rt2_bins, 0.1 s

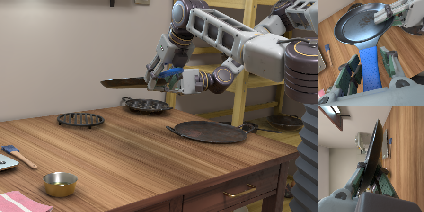R 554 -430 213, 99 13 -7, -10 26 -96, 10. L 569 -275 255, 16 -51 -84, -96 -29 -1, 56. Camera 881 1061 499, -22 -95 -23, -97 21 8

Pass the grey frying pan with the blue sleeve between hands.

0 128 128 128 128 128 128 255 128 128 128 128 128 128 84
